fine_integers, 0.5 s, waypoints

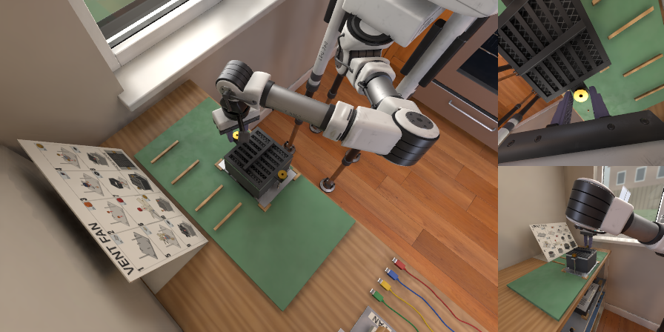R 640 -89 952, 0 -1 -100, 95 -31 0, 31. Base. Camera 896 201 1625, -29 -27 -92, -71 70 2
64036,-8946,95201,25420,18349,-20,3142,0,0,0

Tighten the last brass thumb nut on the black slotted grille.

64101,-8936,95239,23212,20935,-48,42,-1,3,1
